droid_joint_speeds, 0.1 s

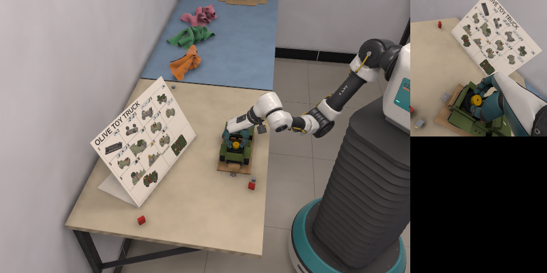R joints 23 11 107 -14 -99 37, 497 -355 889, -1 0 -100, 72 -70 0, 27, tips 15 26 124, 24 67 125, 6 67 125, -9 40 62, -21 40 56. Torso joints 311. Base. Camera 1146 373 1877, -41 -59 -70, -82 58 -1

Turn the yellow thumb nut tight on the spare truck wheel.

[-0.26, 0.82, 0.30, 1.67, 0.35, -0.74, 0.72, 0.000, 0.000, 0.000, 0.000, 0.000, 0.000, 0.000, 0.009, 0.000, 0.000, 0.000, 0.000, -0.003, 0.000, 0.021, 0.000, 0.000, 0.000, 0.00]
